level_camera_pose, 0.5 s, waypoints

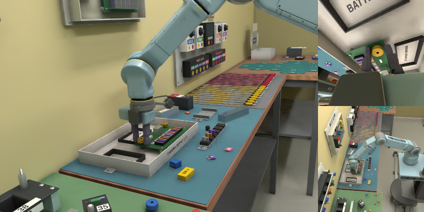R -57 311 770, 0 100 0, -78 0 63, 30. Base. Camera 342, -2 27 96, 100 6 0
R486578442500600500422500563030 B500500500

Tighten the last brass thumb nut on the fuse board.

R486578445500600500404500473020 B500499500
